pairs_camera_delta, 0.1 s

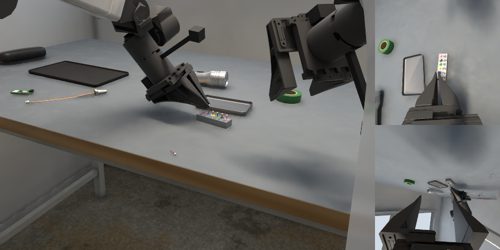R 173 -51 558, -28 20 94, -94 13 -31, 75. L 36 -47 720, 59 76 26, -41 57 -71, 3. Camera 1085, 3 -91 -40

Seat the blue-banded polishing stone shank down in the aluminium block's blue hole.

R: position x=+0 y=+0 z=+0 | L: position x=-1 y=+1 z=+0 rotation rx=+0.6 ry=+0.6 rz=+0.4 grip=-1
